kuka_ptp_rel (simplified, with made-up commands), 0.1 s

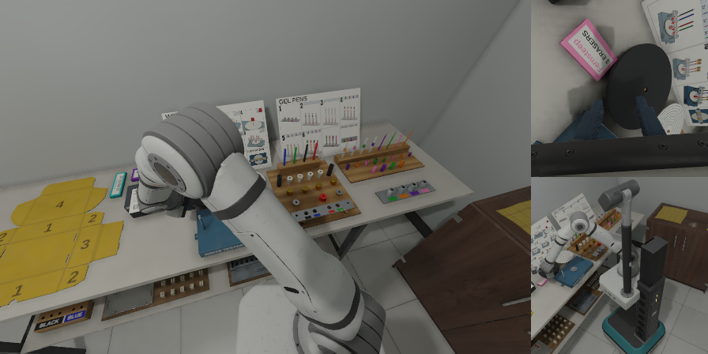R joints -59 38 105 -57 41 -150, 460 418 918, 56 -15 -82, 79 -22 58, 43. Torso joints 514. Base. Camera 3 150 1544, 68 0 -74, 0 -100 0

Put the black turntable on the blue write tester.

PTP_REL {A1 0.15, A2 0.31, A3 0.07, A4 -0.43, A5 -0.28, A6 0.41}
